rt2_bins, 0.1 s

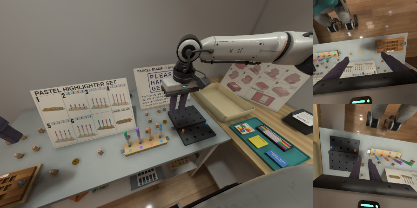R 420 -212 974, 0 1 -100, 2 100 1, 26. L 380 315 1093, 0 0 -100, 0 100 0, 128. Base. Head -19 42. Camera 149 -27 1312, 70 -24 -67, -33 -95 0

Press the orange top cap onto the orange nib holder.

0 128 115 115 128 128 128 203 128 128 128 128 128 128 0 128 128 128 128 128
